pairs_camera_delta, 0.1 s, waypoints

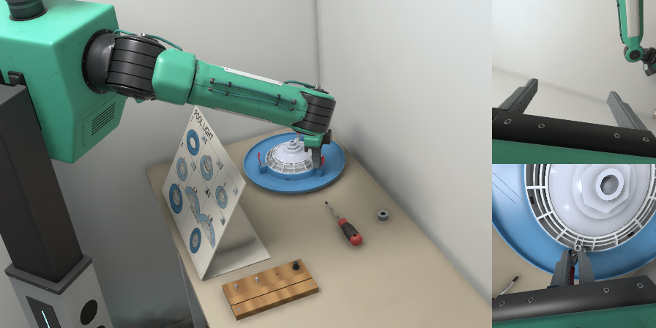R 214 -5 1968, 11 81 57, 28 -58 77, 13. L -213 -264 1787, 92 -37 -10, 37 75 55, 110. Base. Camera 1202, -10 -81 -58

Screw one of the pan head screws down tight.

R: position x=+0 y=+0 z=+1 rotation rx=+0.0 ry=+0.0 rz=+0.1 | L: position x=+0 y=+0 z=+0 rotation rx=+0.1 ry=+0.2 rz=+0.2 | base forward=+0 left=+0 turn_left=+0.0
